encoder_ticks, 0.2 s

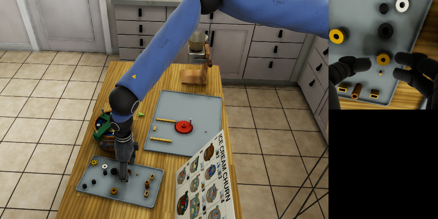R joints 97 10 -125 81 -57 12 -117, 843 7 35, 0 1 -100, 16 -99 -1, 37, tips 0 -32 160, 15 28 160, -15 28 160. Torso joints 872. Base. Camera 581 627 947, 14 -73 -67, -98 -20 1
3154,2163,625,2968,1399,2184,717,37,0,-32,160,15,28,160,-15,28,160,872,0,0,2048

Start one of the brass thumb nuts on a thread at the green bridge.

3154,2163,625,2968,1399,2184,718,39,0,-32,159,15,27,160,-15,27,160,872,0,0,2048
